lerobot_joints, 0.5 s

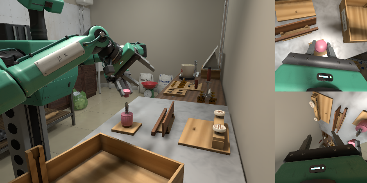R joints 78 51 -59 119 72 -63 -36, 615 -133 1082, 60 54 -59, -70 0 -71, 70. L joints 95 27 -88 127 58 -79 -106, 506 -17 980, 55 -31 -78, -49 -87 0, 38. Torso joints 546. Base. Camera 787 -778 1206, -28 92 -26, 96 29 0
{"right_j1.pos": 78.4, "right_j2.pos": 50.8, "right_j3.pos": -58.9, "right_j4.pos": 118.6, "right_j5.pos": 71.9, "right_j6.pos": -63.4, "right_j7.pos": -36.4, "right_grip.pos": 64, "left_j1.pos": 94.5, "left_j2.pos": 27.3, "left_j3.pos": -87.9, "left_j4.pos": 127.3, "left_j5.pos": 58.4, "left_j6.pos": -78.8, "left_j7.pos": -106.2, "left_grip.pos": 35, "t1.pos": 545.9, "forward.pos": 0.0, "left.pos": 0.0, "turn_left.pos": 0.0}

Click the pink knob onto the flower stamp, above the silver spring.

{"right_j1.pos": 78.4, "right_j2.pos": 50.9, "right_j3.pos": -58.9, "right_j4.pos": 118.6, "right_j5.pos": 71.9, "right_j6.pos": -63.4, "right_j7.pos": -36.4, "right_grip.pos": 64, "left_j1.pos": 92.5, "left_j2.pos": 27.2, "left_j3.pos": -89.7, "left_j4.pos": 127.2, "left_j5.pos": 55.1, "left_j6.pos": -77.8, "left_j7.pos": -105.5, "left_grip.pos": 25, "t1.pos": 545.9, "forward.pos": 0.0, "left.pos": -0.2, "turn_left.pos": 0.0}
